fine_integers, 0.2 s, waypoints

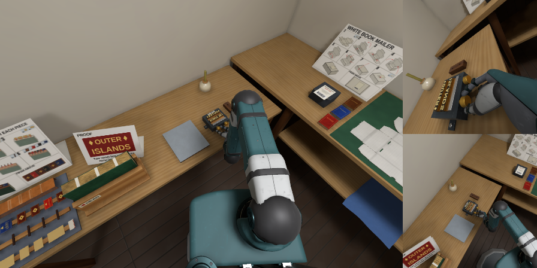R 596 40 34, 76 60 -24, 48 -77 -41, 4, tips 3 33 125, 27 58 125, 7 45 70. Base. Head -2 58. Camera 9 171 923, 53 -2 -85, -3 -100 0
59558,3961,3448,-20468,-2376,-13798,389,301,3267,12484,2729,5804,12529,674,4507,7036,0,0,0,-339,10109

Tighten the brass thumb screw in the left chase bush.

59521,3975,3489,-20466,-2386,-13790,0,1553,4317,12231,2206,4875,12117,671,4500,6995,-4,0,-4,-214,10113
